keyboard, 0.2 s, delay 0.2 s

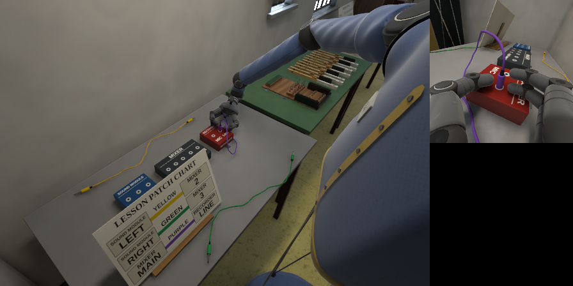R 57 814 977, -37 19 -91, -93 -9 35, 27, tips 0 -26 160, 15 24 160, -15 23 160. Base. Camera 1665, 2 69 73, 100 -4 0

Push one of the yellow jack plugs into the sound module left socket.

> a5 r14 w19 i4 q2 j2 thumb 0 1 0
